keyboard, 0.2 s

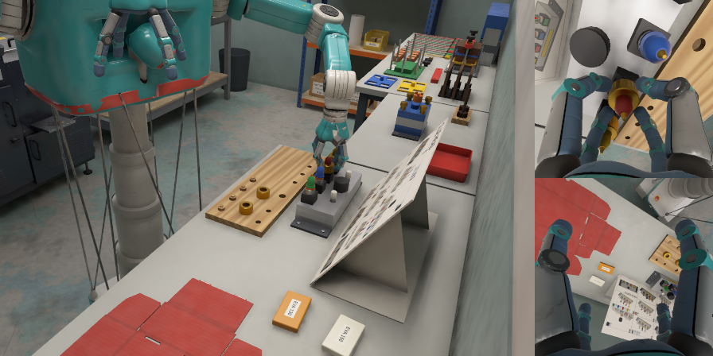R -182 193 676, 0 100 0, 68 0 73, 126, tips 0 -73 123, 72 0 123, 0 72 123, -72 0 123. L 190 533 1015, 0 100 0, -73 0 -68, 39, tips 0 26 123, 26 0 123, 0 -26 123, -26 0 123. Base. Camera 1434, 3 50 87, 100 -6 0

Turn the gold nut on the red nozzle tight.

L> r1 q24
